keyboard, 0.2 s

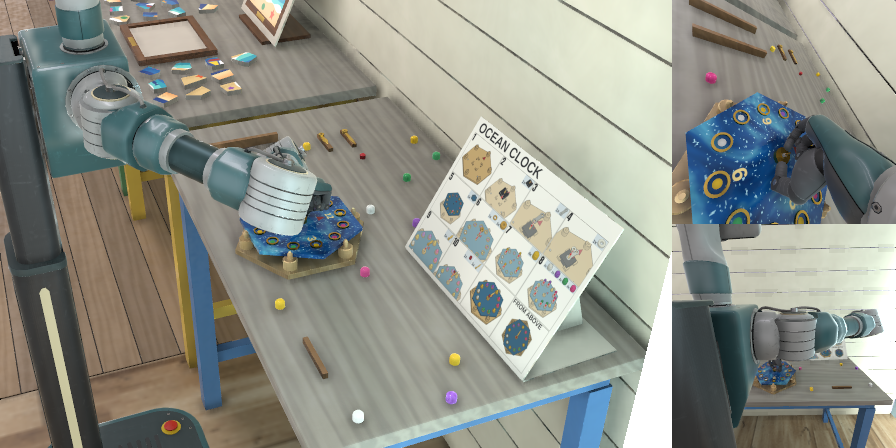R -65 1006 1532, 1 100 -1, 41 1 91, 10, tips 18 29 106, 18 64 108, 6 45 63, -10 42 56, -22 42 51. Base. Camera 1049, 0 55 83, 100 0 0

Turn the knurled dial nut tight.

> a2 e21 x10
